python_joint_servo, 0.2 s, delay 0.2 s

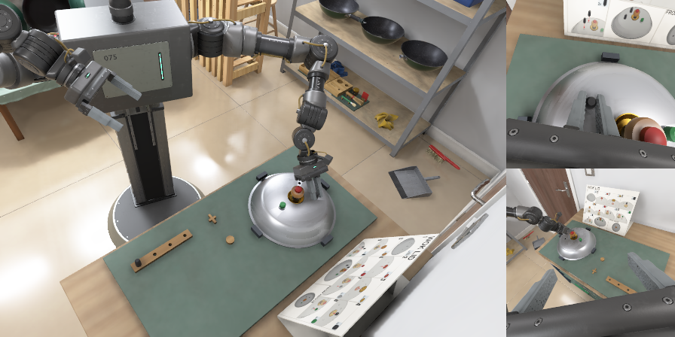R joints 119 40 -63 144 -66 1 -29, 400 -65 1321, 46 69 -56, 85 -53 4, 110. L joints 85 70 -111 108 -31 -34 -60, 573 476 934, 65 8 -75, 13 -99 0, 16. Torso joints 788. Base. Camera 1082 -99 1904, -55 33 -77, 40 91 10
right.servo_j([2.070, 0.700, -1.104, 2.508, -1.147, 0.013, -0.499])
right.gripper.move(0.110)
left.servo_j([1.491, 1.224, -1.931, 1.884, -0.542, -0.600, -1.054])
left.gripper.move(0.016)
torso.move(0.788)
base.move(0.000, 0.000, 0.000)

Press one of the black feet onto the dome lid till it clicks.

right.servo_j([2.069, 0.701, -1.104, 2.510, -1.147, 0.012, -0.499])
left.servo_j([1.488, 1.220, -1.929, 1.883, -0.545, -0.606, -1.045])
left.gripper.move(0.027)
base.move(0.000, 0.000, 0.001)
